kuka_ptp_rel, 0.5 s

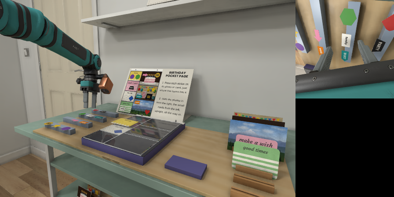R joints -5 17 90 -2 87 94, 763 50 81, -24 -5 -97, 97 2 -24, 61. Camera -8 -464 288, 95 26 -19, 26 -97 0

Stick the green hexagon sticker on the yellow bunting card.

PTP_REL {A1 -2.90, A2 -1.94, A3 3.89, A4 0.49, A5 -12.17, A6 15.36}
